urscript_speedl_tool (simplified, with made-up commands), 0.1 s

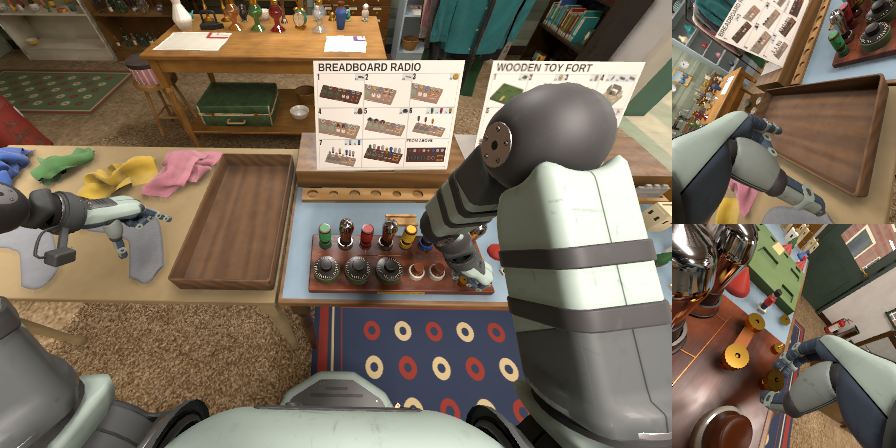R 320 585 261, 0 100 1, 96 0 -26, 28, tips 12 19 105, 20 60 105, 6 59 105, -8 33 55. L -374 421 282, 0 100 0, -52 0 -86, 61, tips 12 11 103, 13 -89 104, 5 -36 62, -9 -34 55. Base. Camera 1396, 0 80 59, 100 -1 0

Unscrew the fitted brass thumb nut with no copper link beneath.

right: speedl(in_tool([-0.004, -0.003, 0.000, 0.00, 0.00, 0.00]), a=5)
right: rq_move(206)
right: set_thumb([0.000, -0.028, 0.000])
right: set_index([0.000, -0.017, 0.000])
right: set_middle([0.000, 0.018, 0.001])
right: set_ring([0.000, 0.000, 0.000])
left: speedl(in_tool([0.000, 0.000, 0.000, 0.00, 0.00, 0.00]), a=5)
left: rq_move(61)
left: set_thumb([0.000, 0.000, 0.000])
left: set_index([0.000, 0.000, 0.000])
left: set_middle([0.000, 0.000, 0.000])
left: set_ring([0.000, 0.000, 0.000])
set_base([0.000, 0.000, 0.00])
